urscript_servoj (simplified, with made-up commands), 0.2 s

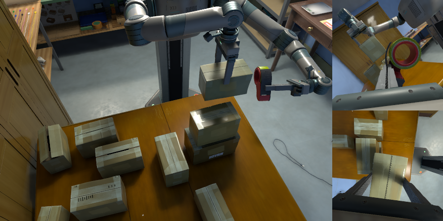R joints 107 10 -84 82 -75 101 -12, 604 30 397, 0 0 -100, -100 6 0, 104. L joints 54 45 -50 59 -28 98 -125, 620 276 252, -23 -97 0, -83 20 -52, 3. Torso joints 707. Base. Camera 1307 -359 1085, -63 12 -77, 24 97 -4
right: servoj([1.8591, 0.1742, -1.4663, 1.4313, -1.3063, 1.7542, -0.2163])
right: rq_move(49)
left: servoj([0.9367, 0.7902, -0.8760, 1.0219, -0.4894, 1.7166, -2.1818])
left: rq_move(249)
set_torso([0.707])
set_base([0.000, 0.000, 0.0000])

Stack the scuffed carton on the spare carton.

right: servoj([1.8873, 0.1815, -1.5007, 1.2529, -1.3108, 1.7784, -0.4516])
right: rq_move(54)
left: servoj([0.9369, 0.7890, -0.8766, 1.0192, -0.4881, 1.7177, -2.1797])
left: rq_move(255)
set_base([0.000, 0.000, -0.0002])
